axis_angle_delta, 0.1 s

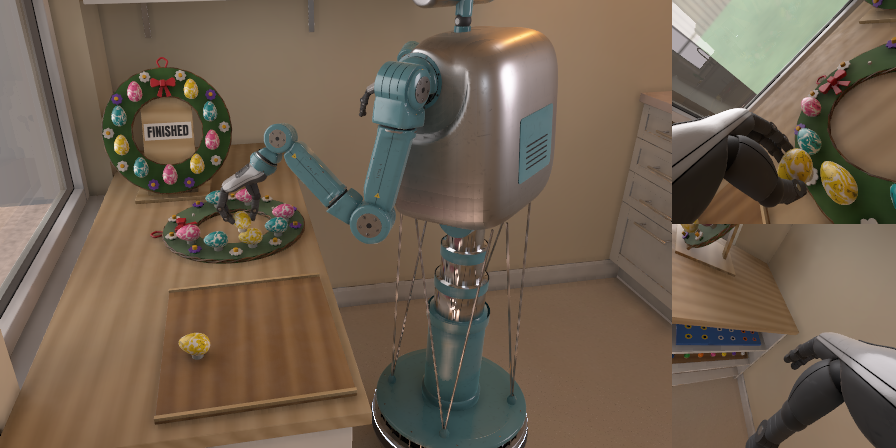R 442 -203 202, 0 0 -100, 100 0 0, 96, tips 15 -12 123, 21 106 124, 4 106 125. L 375 440 110, 0 1 -100, -64 -77 -1, 34, tips 15 -20 124, 24 -72 125, 7 -68 125. Base. Camera -621 1267 719, 58 -69 -44, -77 -64 -1

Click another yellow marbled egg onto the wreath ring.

right position: 0.0 0.0 0.0
left position: 2.3 -4.3 -0.1; rotation: -0.02 0.00 -1.00 21.2; gripper: 2.0; thumb: 0.3 -2.9 -0.9; index: -0.2 1.4 -0.4; middle: -0.1 1.4 -0.5
